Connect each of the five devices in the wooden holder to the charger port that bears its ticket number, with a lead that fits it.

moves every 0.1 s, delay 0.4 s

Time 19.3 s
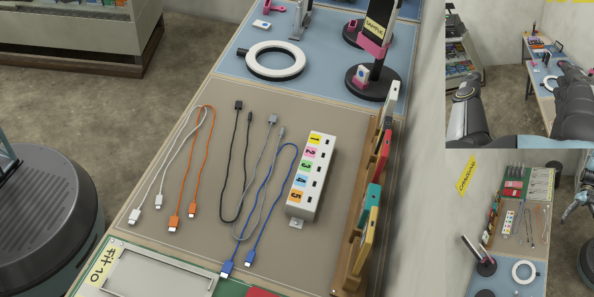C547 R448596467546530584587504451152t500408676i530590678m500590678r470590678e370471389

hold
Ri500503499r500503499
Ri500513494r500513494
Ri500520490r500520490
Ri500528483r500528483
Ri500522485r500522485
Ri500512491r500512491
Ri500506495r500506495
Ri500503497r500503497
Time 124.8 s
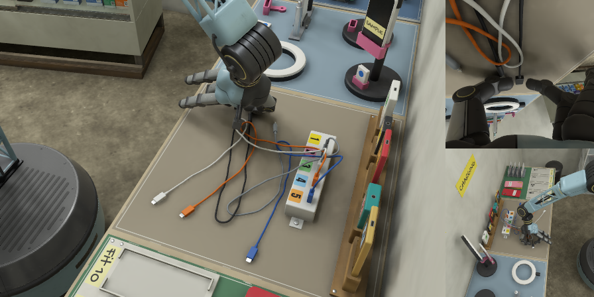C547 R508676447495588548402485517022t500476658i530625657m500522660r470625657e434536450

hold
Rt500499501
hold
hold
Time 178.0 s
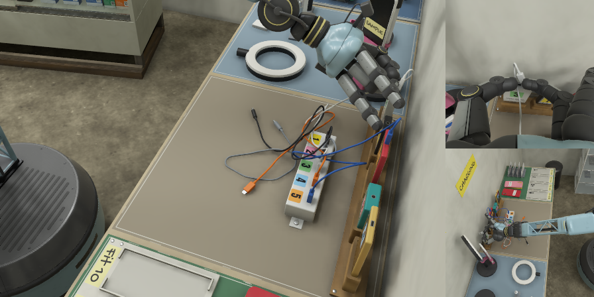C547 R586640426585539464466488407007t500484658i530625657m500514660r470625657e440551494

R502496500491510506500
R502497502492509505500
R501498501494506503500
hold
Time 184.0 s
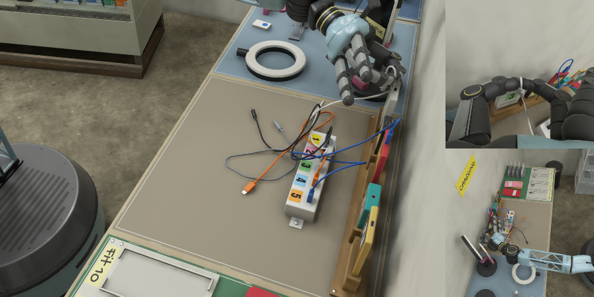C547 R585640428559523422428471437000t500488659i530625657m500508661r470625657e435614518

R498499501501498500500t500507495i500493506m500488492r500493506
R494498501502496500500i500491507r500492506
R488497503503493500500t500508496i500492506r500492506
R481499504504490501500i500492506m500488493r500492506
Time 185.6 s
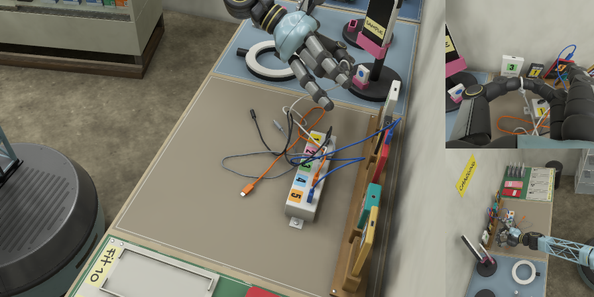C547 R559641437579536450454479413000t500489659i530598675m500508661r470598675e426562536

R455516518505501513500i500498501
R457519516505501514500
R461521514506502515500
R467523513507502516500i500499500
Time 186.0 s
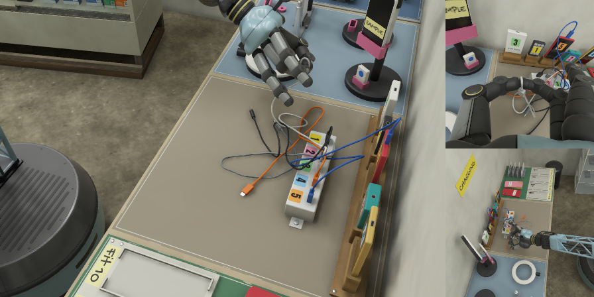C547 R540647445573550454459479411000t500489659i530597676m500508661r470596676e419542536

R473524511508502517500
R481524507509502517500
R489523504509503517500
R495519501509502516500
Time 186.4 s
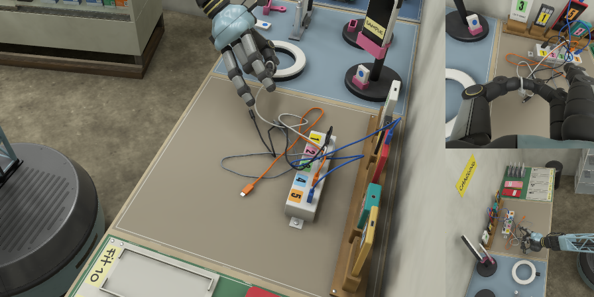C547 R523656453561567458462478410000t500489659i530595677m500508661r470594676e415528531

R498515500508502513500
R500509498506502509500
R500506499504501506500t500507495
hold
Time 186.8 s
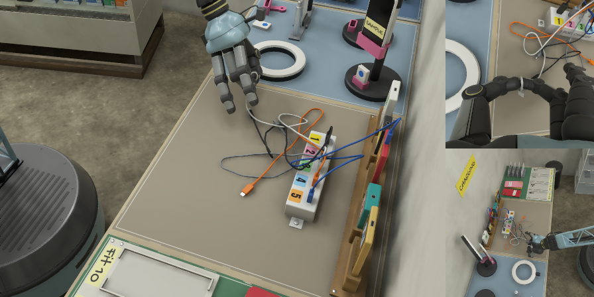C547 R517667457543584466464481409000t500489659i530594676m500508661r470594676e419521513

R500500498501500502500
hold
hold
hold
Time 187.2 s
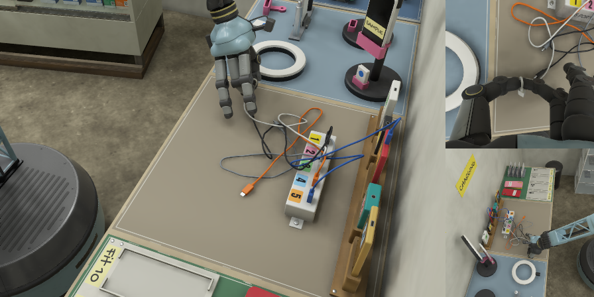C547 R516670456534589470464483408000t500489659i530594676m500508661r470594676e422520504

hold
R500502499501500499500
R501505499502500499500
R501508499503500499500
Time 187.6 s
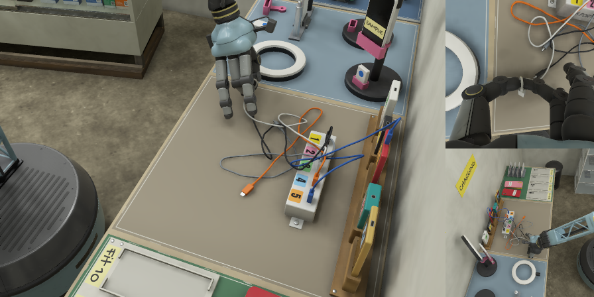C547 R516669456533590471464483408000t500489659i530594676m500508661r470594676e422520503

R501510500504500498500
R500510499505500498500
R500510499505500498500
R500510499504500499500
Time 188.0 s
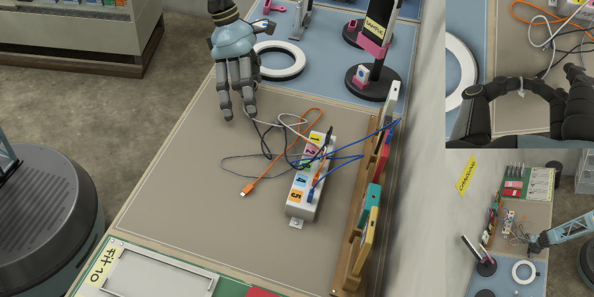C547 R517671456534590473464486408000t500489659i530594676m500508661r470594676e423520500

R500511500504500499500
hold
hold
R500500499500500500500
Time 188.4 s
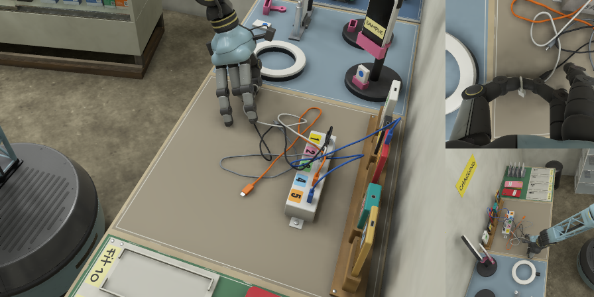C547 R517674456536590476464490407000t500489659i530594676m500508661r470600674e425520496

hold
R501501500
hold
hold
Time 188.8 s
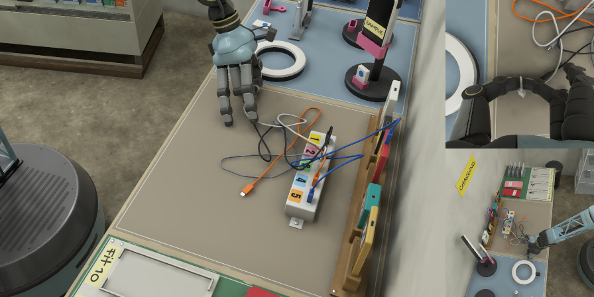C547 R517674456534591474464487408000t500489659i530594676m500508661r470599674e425522499

R500502501
R500501501
hold
R500500500500500500500
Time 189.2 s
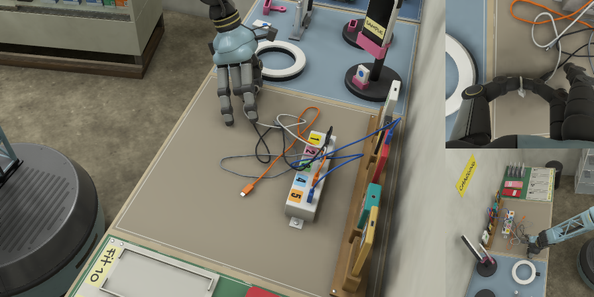C547 R517674456534590475463488408000t500489659i530594676m500508661r470597675e425521498

hold
hold
hold
R500500500500500500500
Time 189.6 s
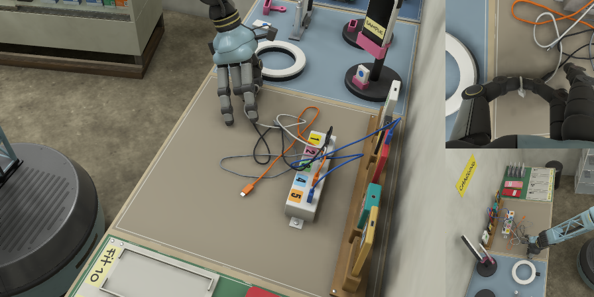C547 R517674456534590474464487408000t500489659i530594676m500508661r470597675e425521498

hold
hold
hold
R500500500r500498501
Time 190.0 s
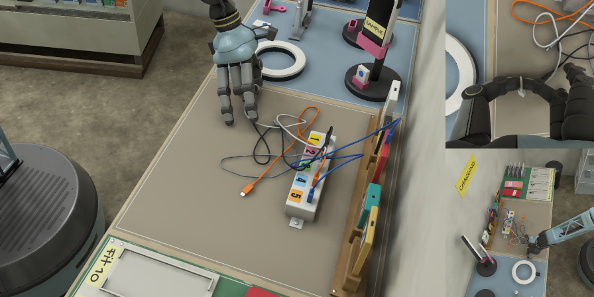C547 R517674456534590474464487408000t500489659i530594676m500508661r470597675e425522499

Rt500504496i500506497m500492494r500504498
Rt500495498i500519490m500503497r500506497
Rt500489499i500520489m500512499r500519489
Rt500488500i500520487m500514500r500523485
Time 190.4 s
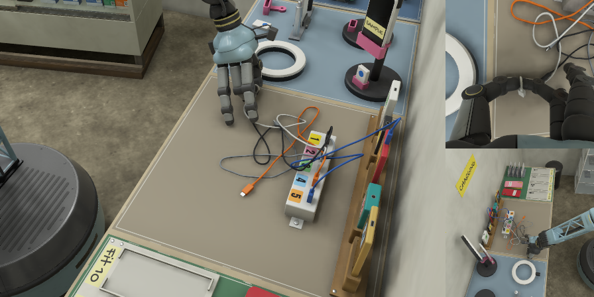C547 R517674456534590474464487408000t500489659i530594676m500508661r470596675e425522499

Ri500513490
Ri500509492m500505500r500512491
Ri500505495
Ri500505496
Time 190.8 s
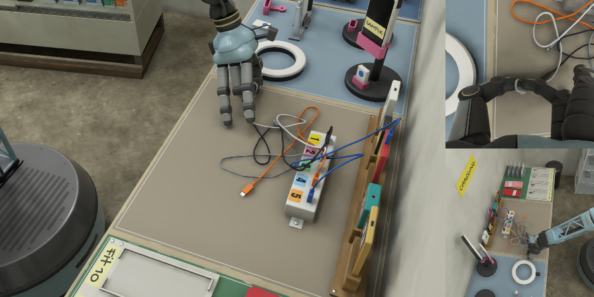C547 R517674456534590474464487408013t500481658i530615665m500517660r470613666e425522499

hold
hold
Ri500501499
hold
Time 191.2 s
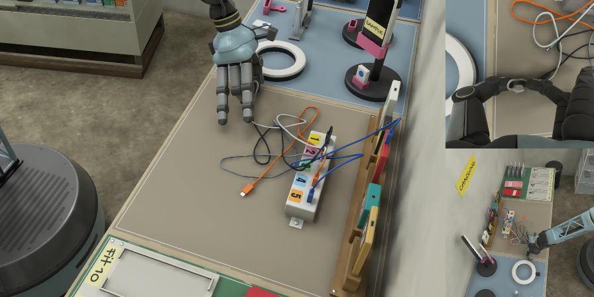C547 R517674456534590474464487408022t500476658i530621660m500522660r470624658e425522499

hold
R499504500m500501500
R499507500499500501500t500496500m500504500
R499504502498500501500t500493500m500508500
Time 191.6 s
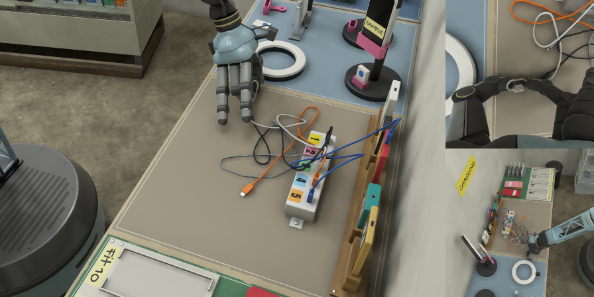C547 R517674456534590474464487408023t500476658i530625657m500522660r470624658e425521499

R500497504497500502500t500490500m500510500
R499494504497500502500t500491500
R499495503498500502500
R496496504t500497500
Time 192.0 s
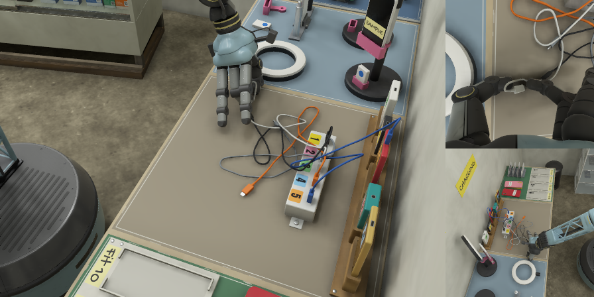C547 R517675456533590473464486408028t500473658i530625657m500525660r470624658e425523500

R492495504499500501500t500499500
R489494505
R489493505
R491489503
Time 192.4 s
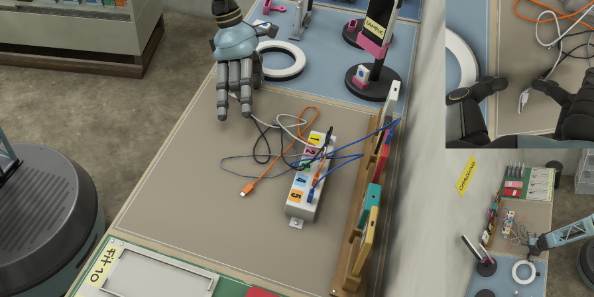C547 R516673458531591470464482408044t500465657i530625657m500532660r470624658e424523505

R492484502
R492480501
R493479499
R496483498
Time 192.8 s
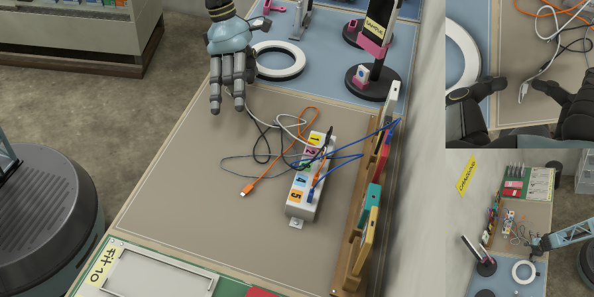C547 R512669460530590470465481408044t500465658i530625657m500533660r470624658e421519507

R497489499500500500500
R498496500
hold
hold
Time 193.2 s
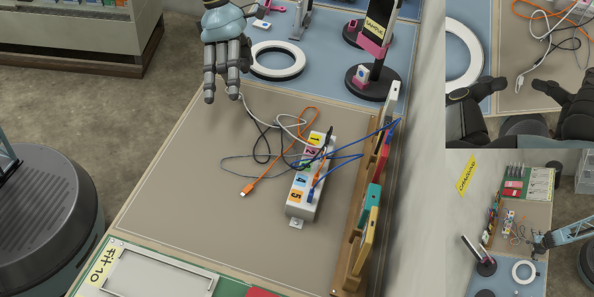C547 R510662460531590470465481408044t500465658i530625657m500533660r470624658e416513507

R500499500499498500500t500503500m500498500
R500499500498495501500t500507500m500495500
R500499500496492502500m500492500
R500499500494489502500
R499499501493485502500t500503500m500495500
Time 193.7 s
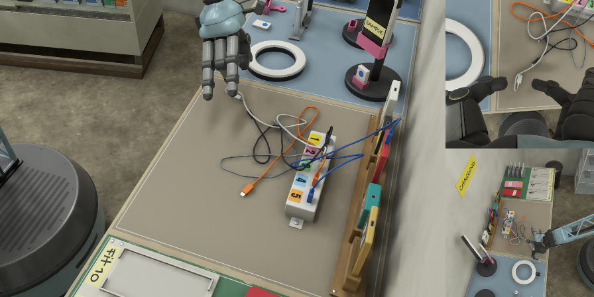C547 R509661460531590470466481408044t500465658i530625657m500532660r470624658e415512508

R499500501492484503500t500502500m500495500
R499500499492484503500t500503500
R500500500492484503500t500503500
R499500500492484503500t500504500
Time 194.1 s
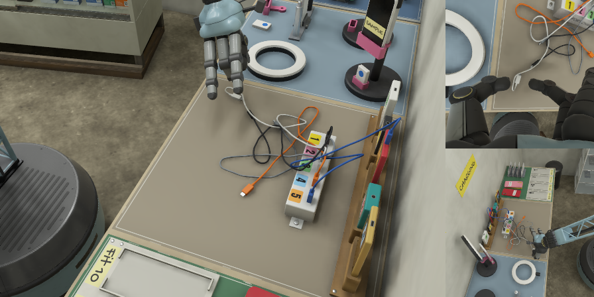C547 R509660460532589468478474406031t500471658i530625657m500525660r470624658e414512509

R499501500491483504500t500500499m500498499r500501499
R499501500491483504500t500502499i500496503m500495498r500499501
R499501499492484504500t500502500i500500499m500500501r500501499
R499502499492484504500t500502500i500499500m500498500r500501499
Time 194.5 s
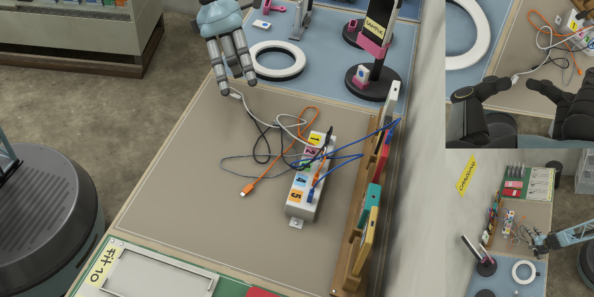C547 R509660460536587466506461408024t500474658i530625657m500521660r470624658e414512512

R499502500492484504500i500503498m500503501r500502498
R499502501492484504500i500501499m500502500
R499501500492484504500i500501500r500503497
R499502499491484504500
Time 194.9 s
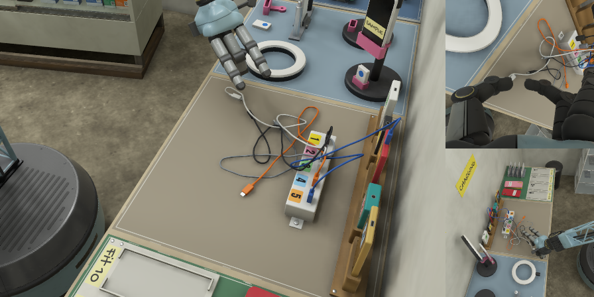C547 R509661460539585465528452417020t500476657i530622658m500519660r470623659e413513514

R499502499491485504500
R499502500492485504500
R500502499492484505500
R499503499492484505500
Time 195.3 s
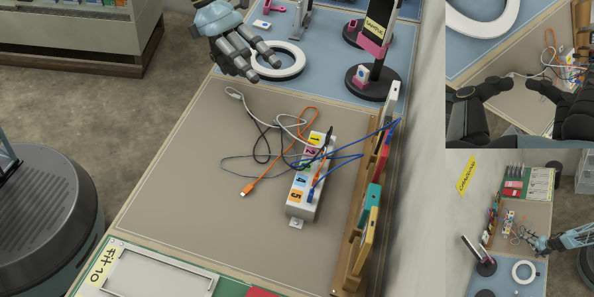C547 R509662460543583464553445435021t500477657i530625657m500521660r470622659e413515517

R499503500492484505500
R499502500492484505500
R499502499492484505500
R499503499493484505500
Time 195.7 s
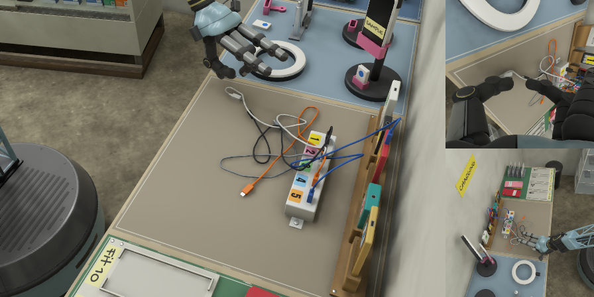C547 R508662460545582464568443454021t500477657i530625657m500521660r470622659e413516520

R499503500494484506500
R499502499494484506500
R500502499495483506500
R499502499495483506500
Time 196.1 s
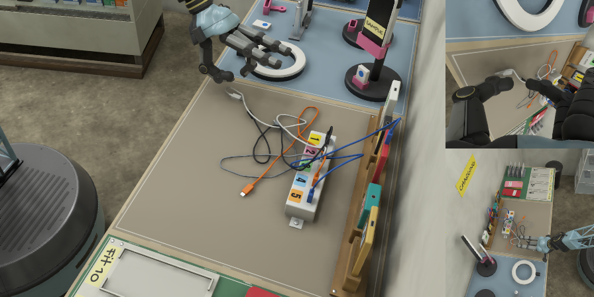C547 R508664460547581465580444479021t500477657i530625657m500521660r470622659e413518521

R500502498495483506500
R499503500495483506500e503497488
R500502499495483506500
R499502500495483505500
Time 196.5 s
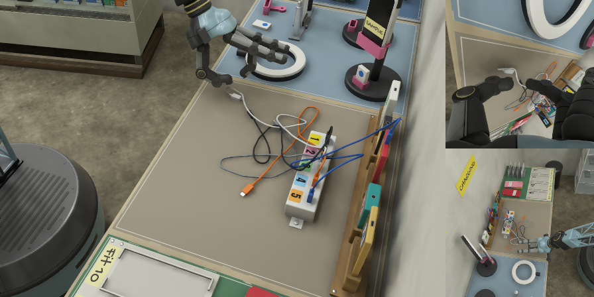C547 R508665460547583471588453508021t500477657i530625657m500521660r470622659e414516516

R500502499496483505500
R499503500496483506500
R500502498495483505500
R500502498495483505500
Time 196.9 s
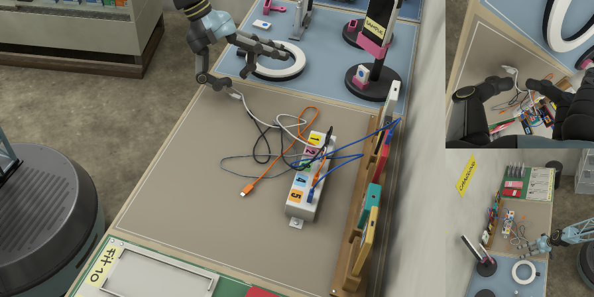C547 R508666460547585476586462533021t500477657i530625657m500521660r470622659e415514511

R500502502495483505500
R500501498496483505500
R499502498496483505500e503495479
R500502499495483505500e502502498
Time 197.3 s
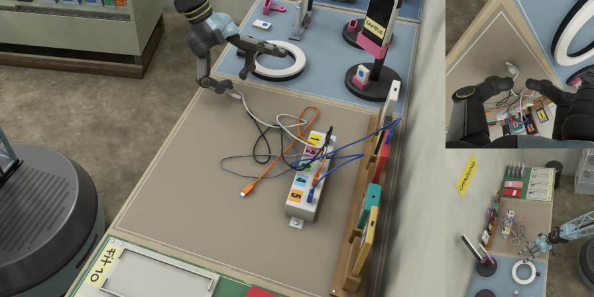C547 R507667459546587481579471554021t500477657i530625657m500521660r470622659e417512503

R499503500495482505500e502505506
R499502499496483504500
R500501499496483504500
R500501500496484504500
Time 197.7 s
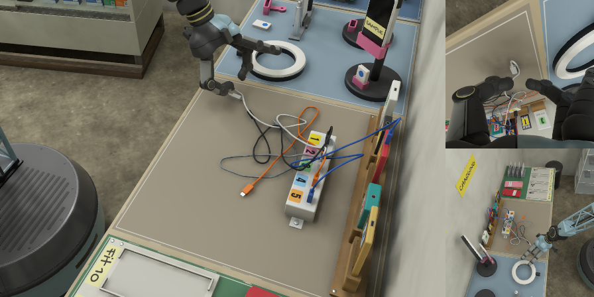C547 R507668460543589486562483577021t500477657i530625657m500521660r470622659e418511496

R500502501496486504500
R500501499497490502500
R500500499498494501500
hold
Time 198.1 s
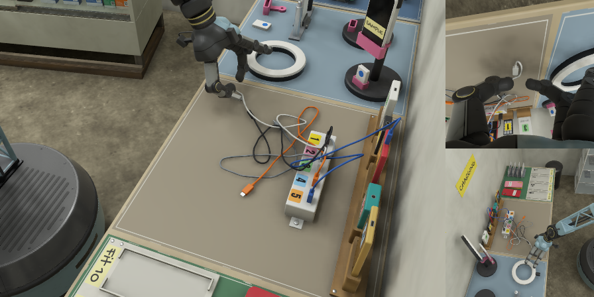C547 R507669459540591490543490590021t500477657i530625657m500521660r470622659e419512497

hold
R500501500500500500500
R500502499
R500504499500499500500
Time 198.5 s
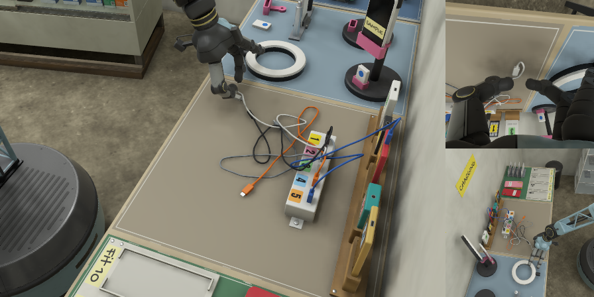C547 R507669459539592492531495595021t500477657i530625657m500521660r470622659e419513497

R500505500
R499506499
R499506500
R499505499500499500500
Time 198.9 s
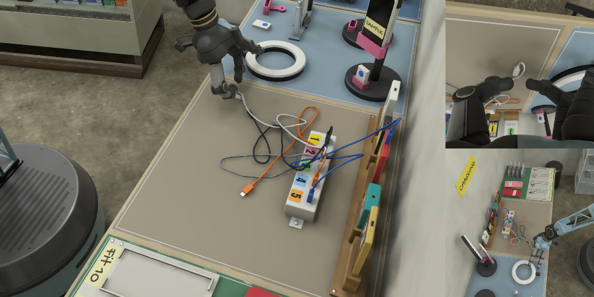C547 R507670459538592492531495595021t500477657i530625657m500521660r470622659e420513496

R500505499
R500506500
R500506500
R500505499
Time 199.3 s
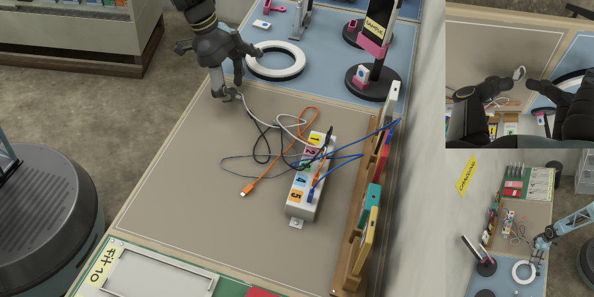C547 R507673459539592492530496595021t500477657i530625657m500521660r470622659e421514494

R500504499
R500504500
R500504500
R499505500i500501499
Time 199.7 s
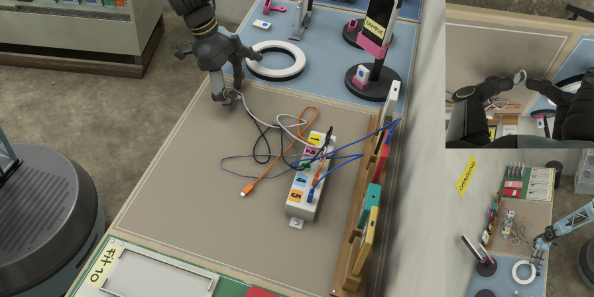C547 R507675459538592492530496595021t500477657i530625657m500521660r470622659e422515491

R500500500t500500501
Ri500501499
Ri500499500r500503497
Ri500499501
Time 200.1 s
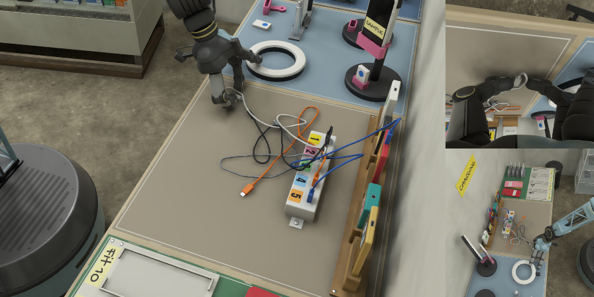C547 R507677459539592493530495595021t500477657i530625657m500521660r470623659e423516489

Rr500504496
Rr500504495
Rt500501500m500499500r500503497
Rt500505500m500495500r500502498
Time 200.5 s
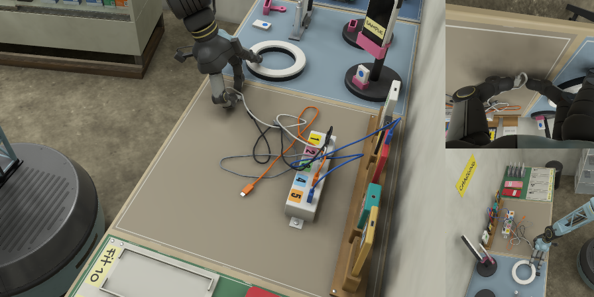C547 R507676459539592493530495595021t500477658i530625657m500521660r470623659e423516490

hold
Rm500495500
Rt500503500m500495500
Rt500503500m500495500
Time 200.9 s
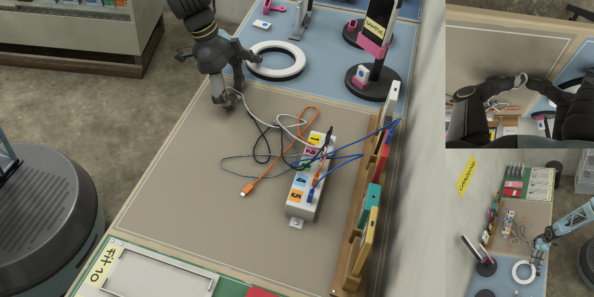C547 R507676459539592492530495595020t500478658i530625657m500521660r470623659e423516490

Rt500500501m500495500
Rt500499500m500499500
Rt500502499i500499501m500496498r500501499
Rt500504498i500496504m500495497r500498501
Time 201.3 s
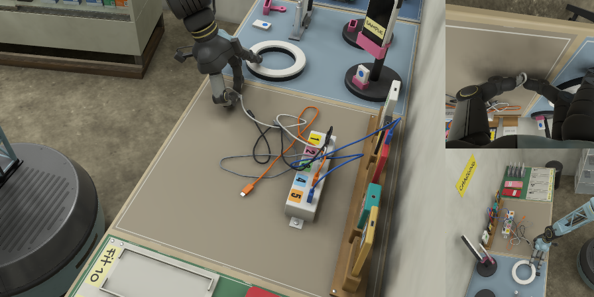C547 R507676459539592493530495595010t500482658i530625657m500515660r470623659e423516490

Ri500494505r500497503
Ri500494505r500496503
R499501499i500495504m500495498r500497502
Ri500492506m500494497r500495504
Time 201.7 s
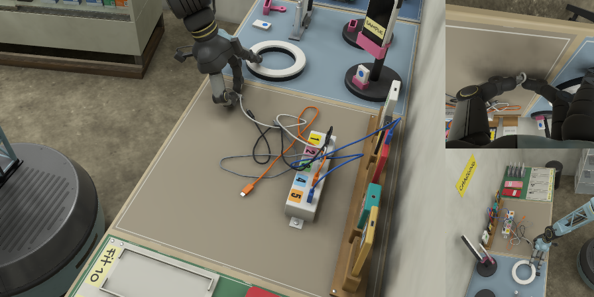C547 R507676459539592493530495595008t500482658i530625657m500513660r470622659e423516490

Rt500504498m500493497r500492506
Rt500505497i500492506m500492496
R500500499i500492506r500495504
R500498499t500506497i500493505m500491495
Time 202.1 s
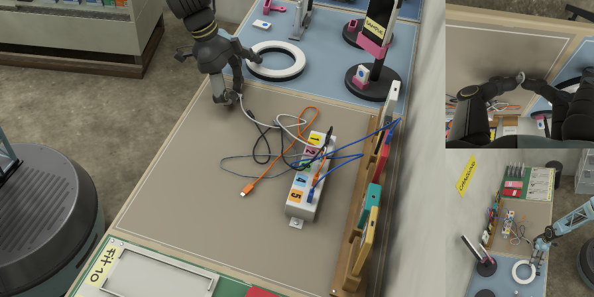C547 R507676459539592493529495595006t500483658i530621660m500512660r470619661e423515489

R500493499501502500500t500507497i500495504m500490495r500497502
R500487499503504499500t500507496m500489494r500500499
R501480498506508497500t500508496m500488494r500501499
R502477499508510496500m500487493r500497502
